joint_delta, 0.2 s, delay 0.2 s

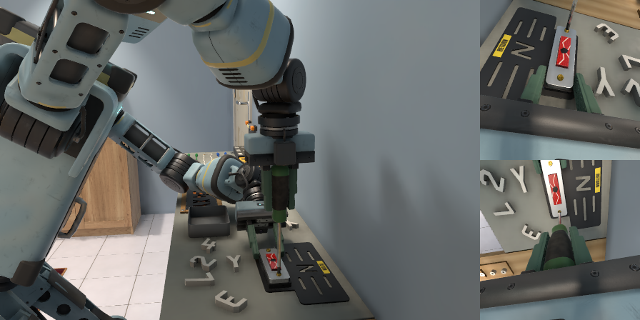R joints -3 136 24 118 -61 60 136, 446 -311 158, 1 0 -100, 100 -6 1, 29. L joints 74 1 -62 80 -103 52 -44, 457 -212 20, -8 -86 -50, -99 10 -1, 42. Torso joints 379. Base. Camera 235 -927 381, 22 95 -22, 97 -23 -1

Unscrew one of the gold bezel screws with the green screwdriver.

R471457547503463537133471 L501500500500500501500489 B500500500
